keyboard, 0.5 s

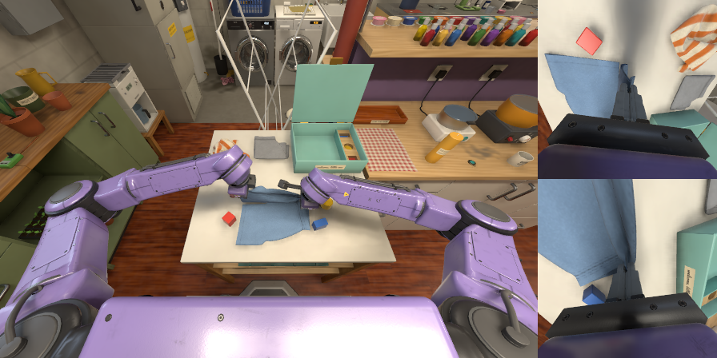R 127 578 318, 0 94 34, 7 -34 94, 4. L -84 522 320, 0 97 26, 7 -26 96, 4. Base. Head 0 55. Camera 652, 0 82 57, 100 0 0

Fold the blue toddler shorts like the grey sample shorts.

R> a2 f6 s26 i5 x4 L> a3 f15 s52 i4 x2
